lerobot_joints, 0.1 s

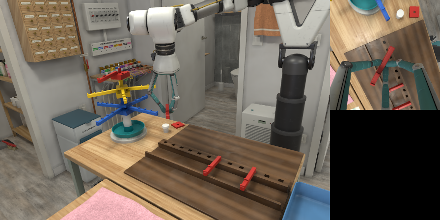R joints 69 44 -68 75 -109 102 80, 570 -286 1042, -12 -11 -99, -61 80 -1, 5, tips 0 -14 198, 5 4 197, -4 4 197. Torso joints 532. Base. Camera 1140 169 1339, -71 -59 -38, -61 79 -7
{"j1.pos": 68.8, "j2.pos": 44.1, "j3.pos": -67.7, "j4.pos": 75.3, "j5.pos": -108.9, "j6.pos": 101.7, "j7.pos": 80.3, "grip.pos": 3, "thumb_x.pos": 0.0, "thumb_y.pos": -14.5, "thumb_z.pos": 198.4, "index_x.pos": 4.8, "index_y.pos": 4.3, "index_z.pos": 196.9, "middle_x.pos": -4.0, "middle_y.pos": 4.1, "middle_z.pos": 197.5, "t1.pos": 532.4, "forward.pos": 0.0, "left.pos": 0.0, "turn_left.pos": 0.0}

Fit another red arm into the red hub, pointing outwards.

{"j1.pos": 74.0, "j2.pos": 49.7, "j3.pos": -67.8, "j4.pos": 82.6, "j5.pos": -107.0, "j6.pos": 105.7, "j7.pos": 59.6, "grip.pos": 15, "thumb_x.pos": 0.0, "thumb_y.pos": 13.3, "thumb_z.pos": 186.8, "index_x.pos": -12.2, "index_y.pos": -16.5, "index_z.pos": 186.0, "middle_x.pos": 13.1, "middle_y.pos": -19.6, "middle_z.pos": 185.5, "t1.pos": 532.4, "forward.pos": 0.0, "left.pos": -0.1, "turn_left.pos": 0.0}
